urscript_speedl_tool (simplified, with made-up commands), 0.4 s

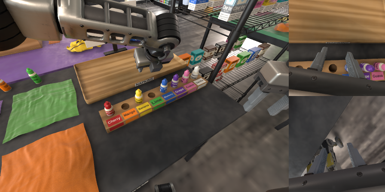R 303 259 192, 0 100 0, 98 0 -21, 49. L 11 280 400, -17 82 55, 96 0 29, 46. Base. Head -8 48. Camera 427, 0 74 67, 100 0 0

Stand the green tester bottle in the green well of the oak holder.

right: speedl(in_tool([0.000, 0.000, 0.000, 0.00, 0.00, 0.00]), a=5)
right: rq_move(141)
left: speedl(in_tool([0.050, -0.176, 0.054, 0.06, -0.01, -0.05]), a=5)
left: rq_move(149)
set_base([0.000, 0.000, 0.000])
set_head([0.00, 0.00])
